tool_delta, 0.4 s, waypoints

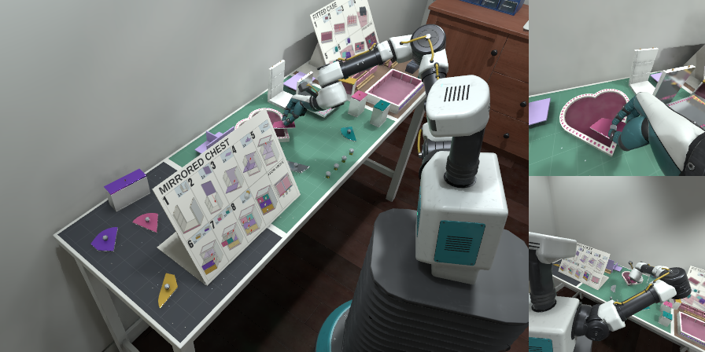R 100 927 1226, -53 84 -13, -24 0 97, 2, tips 15 35 124, 16 57 125, 7 45 62, -10 43 56, -22 42 51. Base. Camera 997, 2 70 71, 100 -3 0

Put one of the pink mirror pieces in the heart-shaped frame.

R500500500500500500498t502515495i503485494m500500500r500500500l500500501 B498458545
